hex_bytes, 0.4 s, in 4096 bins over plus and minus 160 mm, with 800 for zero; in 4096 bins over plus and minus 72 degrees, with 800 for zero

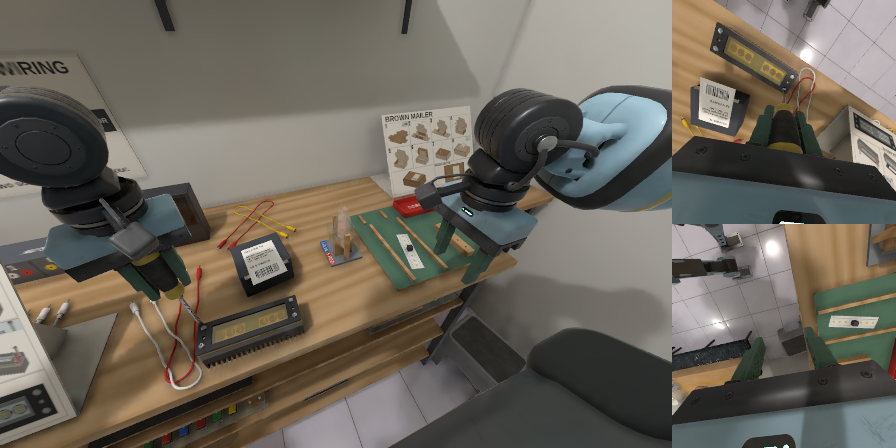R 196 281 247, 0 100 0, -35 0 93, 55. L -243 271 197, 1 100 1, -78 1 -63, 29. Base. Head -21 39. Camera 472, 0 63 77, 100 0 0

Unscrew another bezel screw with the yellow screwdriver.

8008008008008008007F57E880F808800801DAAFFF800800800800800
